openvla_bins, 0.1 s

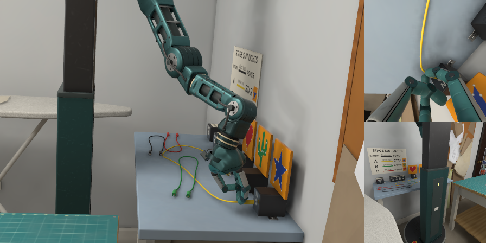R 150 208 1264, 29 93 24, 95 -31 4, 15, tips 0 29 104, 8 5 149, -8 4 150. Base. Camera 491, 7 -98 -21

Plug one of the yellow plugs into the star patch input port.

131 128 128 128 128 128 25 128 128 128 128 128 128 128 128 128 128 128 128
